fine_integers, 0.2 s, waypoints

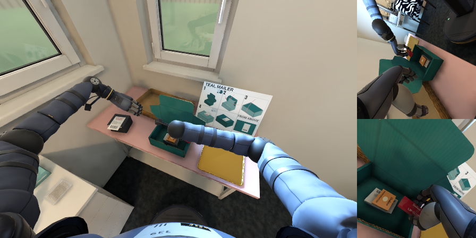R 510 -11 895, 0 0 -100, 91 -42 0, 25, tips 16 25 124, 21 66 126, 4 65 125, -13 65 122, -28 62 109. L 617 286 982, 47 -17 -87, 48 87 9, 76, tips 15 -2 124, 21 -92 126, 4 -92 125, -12 -93 122, -27 -94 107. Base. Head 2 48. Camera 129 3 1461, 67 2 -74, 3 -100 0
50970,-1110,89502,26424,16966,-26,2503,1568,2549,12443,2095,6567,12583,381,6537,12543,-1283,6469,12185,-2785,6181,10911,61732,28637,98233,6847,25308,-588,7565,1512,-156,12421,2101,-9226,12551,404,-9216,12530,-1244,-9296,12161,-2730,-9377,10729,0,0,0,342,8377

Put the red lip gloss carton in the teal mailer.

53869,3374,89231,26053,17439,73,1016,1521,4008,12076,2074,5713,12365,397,6131,12418,-1251,6253,12199,-2774,6257,10914,61715,28629,98232,6849,25305,-598,7611,1522,-171,12403,2098,-9261,12511,404,-9201,12530,-1249,-9319,12157,-2722,-9382,10726,3,-2,-1,364,8374
